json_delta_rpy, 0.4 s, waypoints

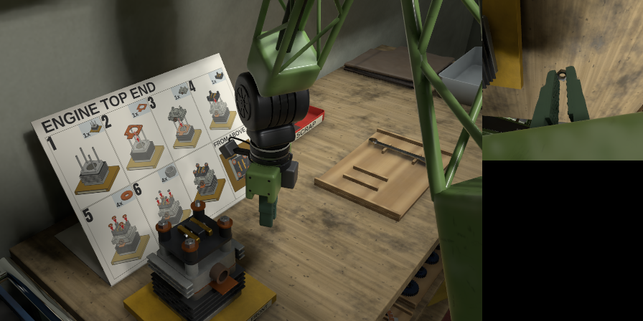R 625 -39 72, 0 0 -100, 71 -71 0, 12. Base. Camera 66 285 614, 76 -37 -54, -44 -90 -1

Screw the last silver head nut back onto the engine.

{"arm": {"position": {"x": -2.1, "y": 15.8, "z": 58.3}, "rotation": {"roll": -0.1, "pitch": -0.1, "yaw": 36.6}, "grip": 0.00}}
